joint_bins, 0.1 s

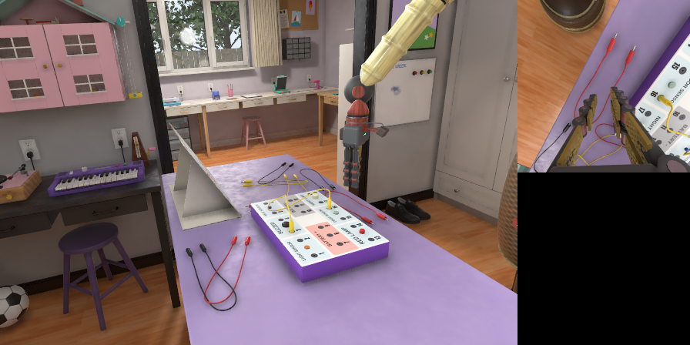R joints 24 26 29 88 0 36 21, 577 -243 103, 1 -1 -100, 70 72 0, 26. Torso joints 261. Base. Camera 963 677 490, -8 -94 -34, -99 11 -6

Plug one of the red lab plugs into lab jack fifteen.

124 124 130 132 128 126 160 49 128 128 128 128
